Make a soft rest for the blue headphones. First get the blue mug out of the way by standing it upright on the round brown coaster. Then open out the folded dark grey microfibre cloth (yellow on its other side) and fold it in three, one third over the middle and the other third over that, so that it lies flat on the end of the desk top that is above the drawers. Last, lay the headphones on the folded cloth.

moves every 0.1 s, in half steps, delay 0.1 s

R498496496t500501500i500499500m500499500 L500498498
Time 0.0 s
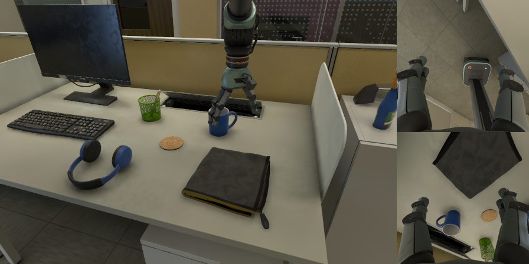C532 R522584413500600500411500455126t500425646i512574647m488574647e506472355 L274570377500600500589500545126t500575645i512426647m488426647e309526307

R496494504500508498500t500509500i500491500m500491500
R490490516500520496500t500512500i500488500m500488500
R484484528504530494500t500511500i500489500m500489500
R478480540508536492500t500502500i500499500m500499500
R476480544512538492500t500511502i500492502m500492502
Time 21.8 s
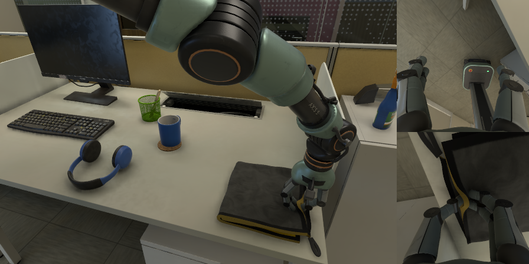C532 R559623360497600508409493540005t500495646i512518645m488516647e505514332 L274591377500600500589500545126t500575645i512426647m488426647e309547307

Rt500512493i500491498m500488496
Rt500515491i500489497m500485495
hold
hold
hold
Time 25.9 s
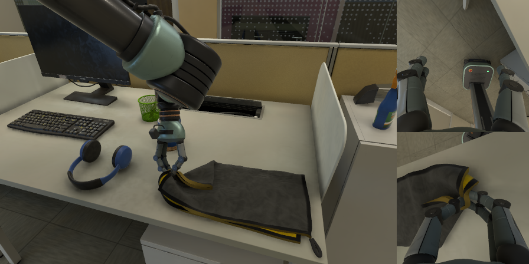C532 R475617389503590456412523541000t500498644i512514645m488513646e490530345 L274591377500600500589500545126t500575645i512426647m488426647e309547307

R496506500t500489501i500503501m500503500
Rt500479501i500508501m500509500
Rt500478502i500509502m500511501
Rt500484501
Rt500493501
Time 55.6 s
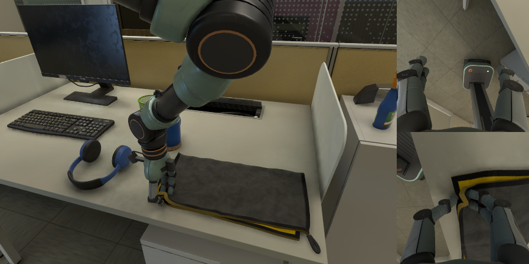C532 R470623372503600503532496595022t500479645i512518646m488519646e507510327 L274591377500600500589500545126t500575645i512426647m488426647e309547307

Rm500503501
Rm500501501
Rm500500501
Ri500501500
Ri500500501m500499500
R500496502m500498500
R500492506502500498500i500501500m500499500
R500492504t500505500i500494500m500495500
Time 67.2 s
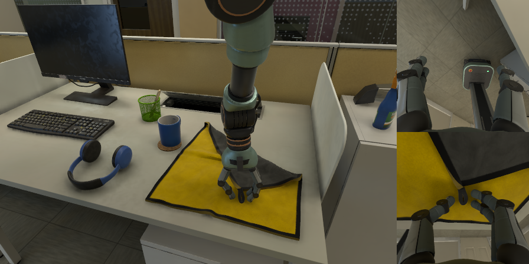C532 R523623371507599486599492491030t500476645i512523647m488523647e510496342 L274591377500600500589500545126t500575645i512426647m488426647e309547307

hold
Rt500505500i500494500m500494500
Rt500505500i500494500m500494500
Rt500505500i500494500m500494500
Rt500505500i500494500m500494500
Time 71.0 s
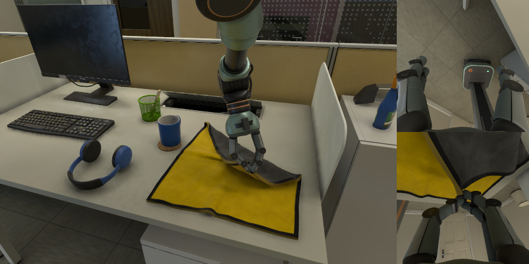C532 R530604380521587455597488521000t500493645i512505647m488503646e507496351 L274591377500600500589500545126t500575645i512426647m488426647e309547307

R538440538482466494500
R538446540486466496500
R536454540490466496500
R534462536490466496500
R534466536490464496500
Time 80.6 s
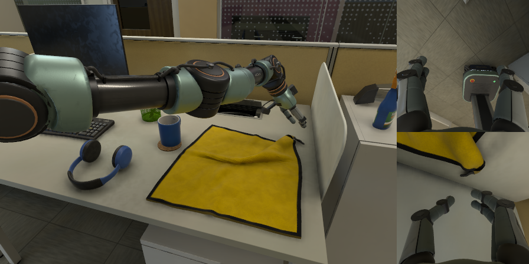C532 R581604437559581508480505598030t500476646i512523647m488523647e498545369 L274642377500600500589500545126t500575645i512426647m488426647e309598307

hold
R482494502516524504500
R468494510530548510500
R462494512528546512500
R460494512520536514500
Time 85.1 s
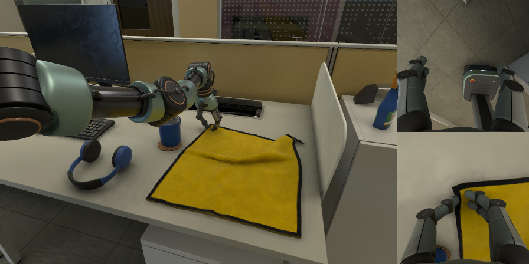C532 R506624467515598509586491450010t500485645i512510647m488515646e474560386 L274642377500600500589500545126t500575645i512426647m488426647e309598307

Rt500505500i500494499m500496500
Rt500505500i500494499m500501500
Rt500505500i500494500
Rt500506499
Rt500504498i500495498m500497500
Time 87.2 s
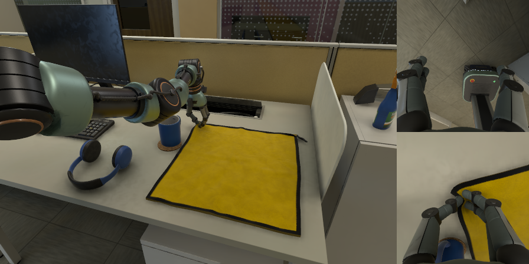C532 R495622472511599510588495453000t500492646i512507648m488509646e470561388 L274642377500600500589500545126t500575645i512426647m488426647e309598307

hold
hold
R508482494500498502500
R518460490500494506500
R536442484500492506500
R552438478500494504500
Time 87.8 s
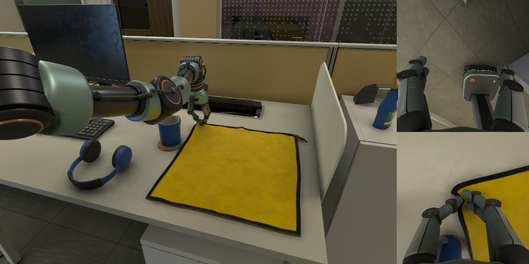C532 R497618471509599510589497455000t500492646i512507648m488509646e472559388 L274642377500600500589500545126t500575645i512426647m488426647e309598307

R566442474
R574452470502498500500
R580466470504500498500
R586478468504500494500
R586492468504502492500
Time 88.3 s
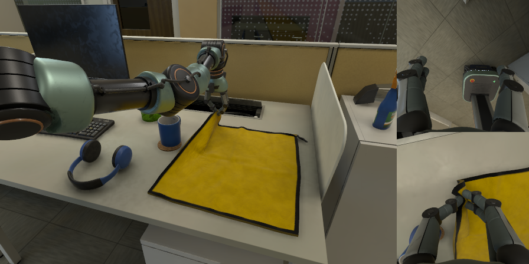C532 R515605465507599512590498457000t500492646i512507648m488509646e482552384 L274642377500600500589500545126t500575645i512426647m488426647e309598307

R586502468506504490500
R582518468506504488500
R576532470506502488500
R562544474508500488500
R546550480508500488500
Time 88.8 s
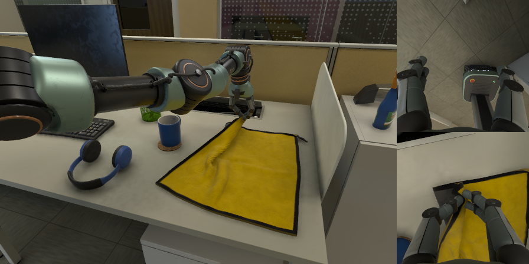C532 R539609457516597516589492455000t500492646i512507648m488509646e488548379 L274642377500600500589500545126t500575645i512426647m488426647e309598307

R532550484506498490500
R518546490506498494500
R510528494504498496500t500504497i500493496m500499499
R502508496t500494499i500504498m500506500
Rt500485500i500515499m500513501
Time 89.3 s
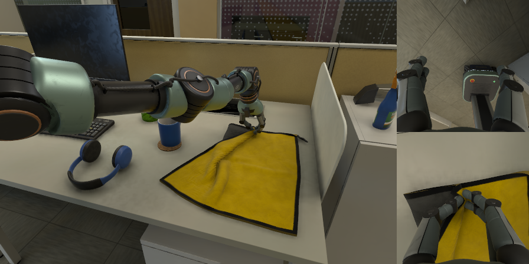C532 R547621455523595521589489455000t500492646i512507648m488509646e489552377 L274642377500600500589500545126t500575645i512426647m488426647e309598307

Rt500483500i500517499m500514501
Ri500515500
Rt500494500i500507499
Ri500503500
hold
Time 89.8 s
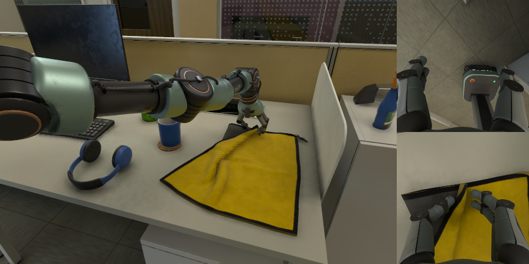C532 R547622455523595522589488456031t500475645i512523647m488523647e489552377 L274642377500600500589500545126t500575645i512426647m488426647e309598307

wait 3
R498492496 L500494498
R498484496e504490496 L500486498e500486502
R498474496e502476498 L498474498e500474502
R498462496e500466500 L498464498e500464502
R498454496e504462496 L500456498e500460502
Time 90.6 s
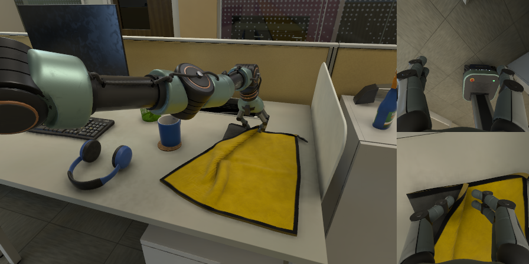C532 R547618455523595522589488456032t500475645i512524647m488524647e489550377 L274638377500600500589500545126t500575645i512426647m488426647e309595307

R498448496e506460494 L500450498e500458502
R498454496e502460498 L500456496e500460502
R500456496e500460500 L498460498e500458502
R498458496e500462500 L500462498e500460502
R498456496e500460500 L500458498e500458502
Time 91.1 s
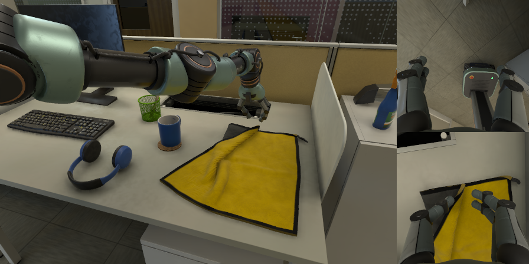C532 R547607455523595522589488456032t500475645i512524647m488524647e490539376 L274627377500600500589500545126t500575645i512426647m488426647e309585307

R500456496e500460500 L500458496e500458502
R500456496e498460502 L498458498e500458502
R498460496e498462502 L498462498e500460502
R498460496e498462500 L500462498e500460502
R498460496e498462500 L500462498e500460500
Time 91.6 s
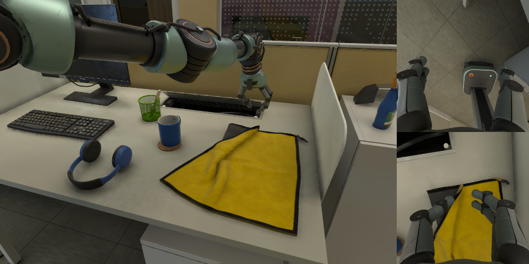C532 R547595455523595522589488456032t500475645i512524647m488524647e490528376 L274615377500600500589500545126t500575645i512426647m488426647e309574307

R498458496e498462500 L500460498e500460502
R498458496e500462500 L500460496e500460502
R498456496e498462500 L500460498e500460502
R498458496e498462502 L500462498e500460502
R498460496e498462502 L498462498e500460502
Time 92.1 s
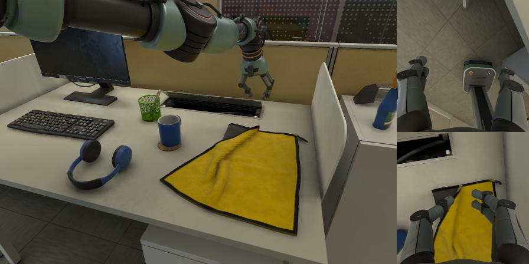C532 R547584455523595522589488456032t500475645i512524647m488524647e491517375 L275604377500600500589500545126t500575645i512426647m488426647e309563307

R498460496e498462502 L498460496e500460500
R498458496e498462500 L500458496e500460502
R498460496e498462502 L500462498e500460502
R498470496e492464508 L500472498e500462500
R498482496e492476508 L498484498e500472500
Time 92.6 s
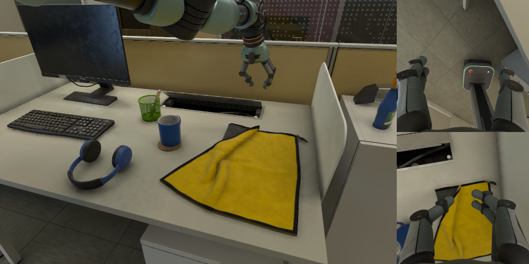C532 R547574455523595522589488456032t500475645i512524647m488524647e490507376 L274594377500600500589500545126t500575645i512426647m488426647e309552307

hold
hold
hold
L500496498
hold
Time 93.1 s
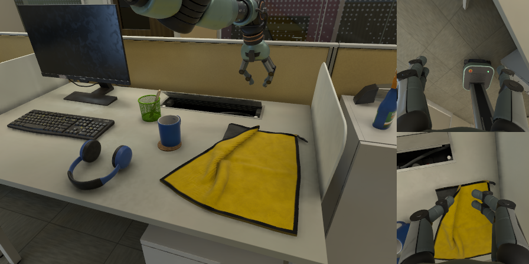C532 R547573455523595522589488456032t500475645i512524647m488524647e489504377 L274593377500600500589500545126t500575645i512426647m488426647e309549307

R490498490498502502500t500501500i500498500m500499500
R474504478494506506500t500505499i500496499m500496499
R456512462486510510500t500501500i500499500m500499500
R438520446478512512500
R424524438474510514500
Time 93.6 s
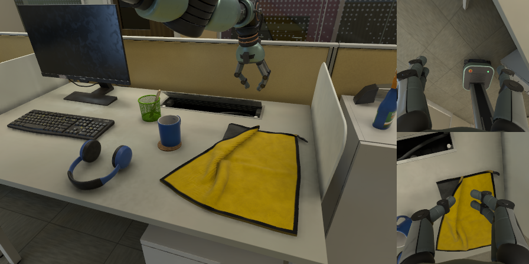C532 R541576449519597513587489452028t500477645i512522646m488522646e492505372 L274593377500600500589500545126t500575645i512426647m488426647e309549307

R420526434472508512500
R422524434474508508500
R420526434478508506500
R418526434480506504500
R420526434482504504500
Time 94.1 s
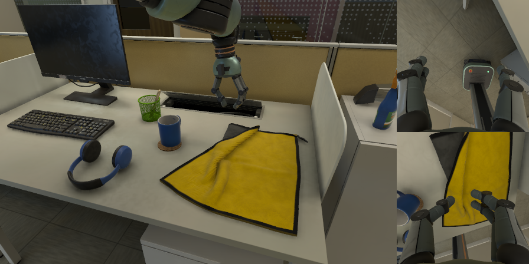C532 R519584432512599489584483448029t500476645i512523647m488523647e499505363 L274593377500600500589500545126t500575645i512426647m488426647e309549307

R422526434484506502500
R422528436488506502500
R420532436492506504500
R422538436496508504500
R428540438500510506500
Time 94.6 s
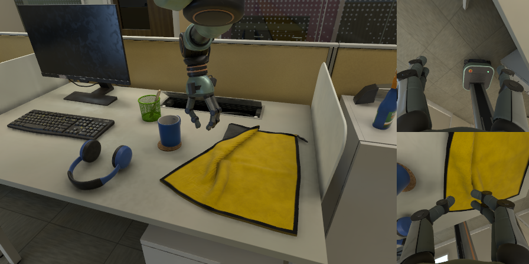C532 R497593414510597477582479446029t500476645i512523647m488523647e504500358 L274593377500600500589500545126t500575645i512426647m488426647e309549307

R426546438504512508500
R430550442508512510500
R430554442512514512500
R440550448514516512500
R452540458514514510500
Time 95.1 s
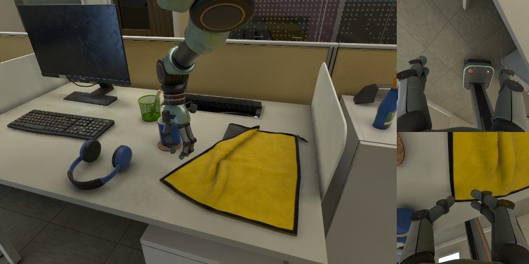C532 R478608399499598483576489436029t500476645i512523647m488523647e506501353 L274593377500600500589500545126t500575645i512426647m488426647e309549307

R466526470512510506500
R484510486
hold
hold
hold
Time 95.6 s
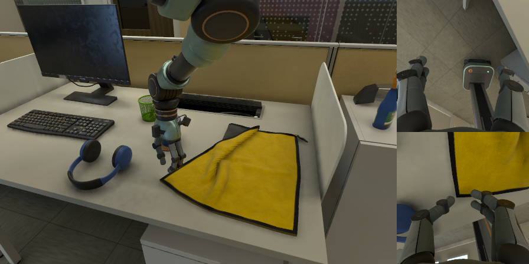C532 R472613394495599489572496431029t500476645i512523647m488523647e507504348 L274593377500600500589500545126t500575645i512426647m488426647e309549307

hold
R494516496506500498500
R488536496510500496500
R488542496512502494500
R492536498510502492500
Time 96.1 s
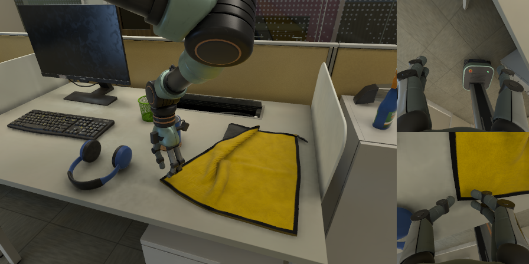C532 R471617394496600493572498431029t500476645i512523647m488523647e505511343 L274593377500600500589500545126t500575645i512426647m488426647e309549307

R496532498506500492500
R496528498504500492500
R498514498
Rt500504500i500496500m500496500
hold
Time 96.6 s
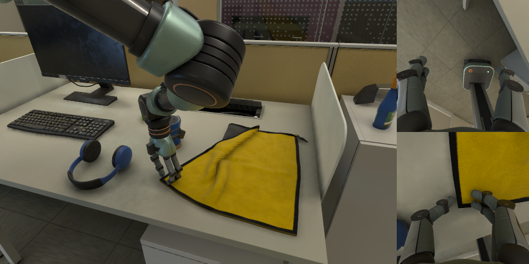C532 R470624394503600498571496430030t500476645i512523646m488523646e500524335 L274593376500600500589500545126t500575645i512426647m488426647e309549307

Rt500504500
Rt500504501i500496501m500496501
Rt500504501
Rt500505500i500496501m500497501
Rt500506499i500495500m500496500
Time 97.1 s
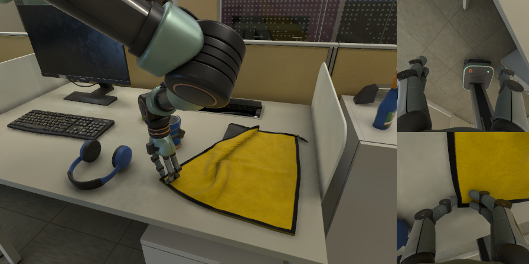C532 R469624394503600498571497430020t500481646i512518647m488519646e500524335 L274593377500600500589500545126t500575645i512426647m488426647e309549307

Rt500506499i500495500m500496500
Rt500505500i500495500m500496500
Rt500504500i500496500
Rt500504501i500496501m500497501
Rt500505500i500496501m500497501
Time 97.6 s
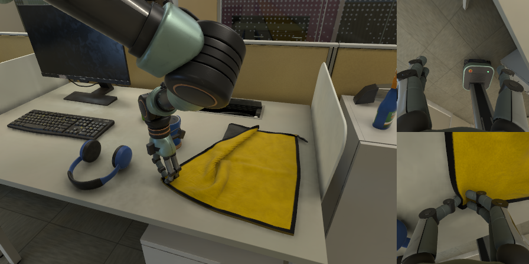C532 R470624394503600498571496430008t500489645i512513646m488515646e500524335 L274593377500600500589500545126t500575645i512426647m488426647e309549307

Rt500505500m500497501
Rt500506499i500495500m500496500
Rt500506499i500501500
Rt500506499i500501500m500501500
Rt500507497i500495498m500497499
Rt500512494i500490497m500492497
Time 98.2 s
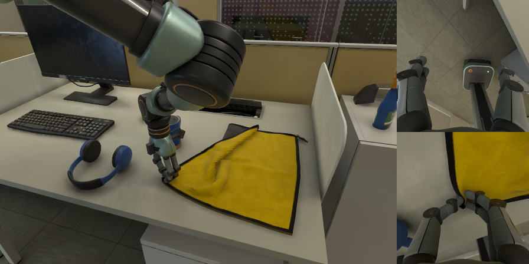C532 R469624394503600498571497430002t500493646i512511646m488512646e500524335 L274593377500600500589500545126t500575645i512426647m488426647e309549307

Rt500516491i500485495m500487496
hold
R502504498500500500500
R504484496494496498500
R508462492490490496500
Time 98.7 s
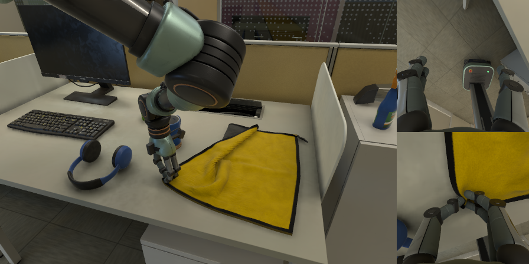C532 R470624394503600498571496430000t500495645i512510646m488511646e500524335 L274593376500600500589500545126t500575645i512426647m488426647e309549307

R510450492488488494500
R508450492488488492500
R504468494
hold
hold
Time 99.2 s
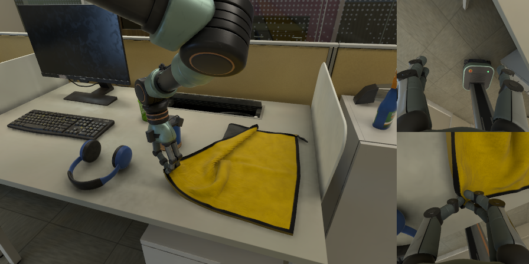C532 R472614393509599489577486437000t500495645i512509647m488510646e504514342 L274593377500600500589500545126t500575645i512426647m488426647e309549307

R500498498
hold
R504492494494496500500
R516474488480488502500
R532456480466480504500
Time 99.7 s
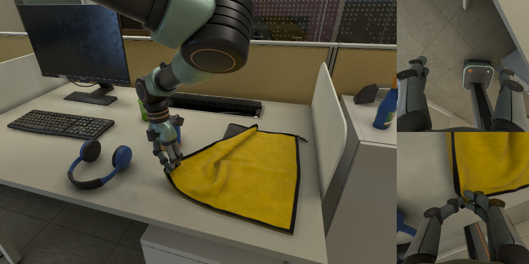C532 R473613392509599486578484440000t500495645i512509647m488510646e504514343 L274593377500600500589500545126t500575645i512426647m488426647e309549307

R546444470458476504500
R558444460454478502500
R568450454456482504500
R574464446460488506500
R578480444466492506500
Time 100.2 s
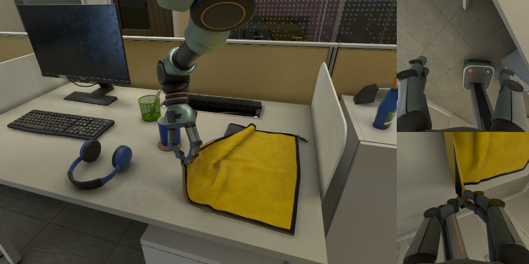C532 R488600382511587451588469465000t500495645i512509646m488510646e506500353 L274593377500600500589500545126t500575645i512426647m488426647e309549307

R582496442472494506500
R580512442482498506500
R574528444492498506500
R566544450502498508500
R554556458510498508500
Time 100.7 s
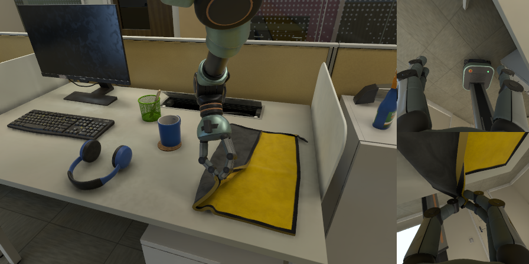C532 R509603367508577437592469474000t500496645i512509646m488511646e507499351 L274593377500600500589500545126t500575645i512426647m488426647e309549307

R540560468518498508500
R526558478520496510500
R516552486520494508500
R510542490518494508500
R506518494
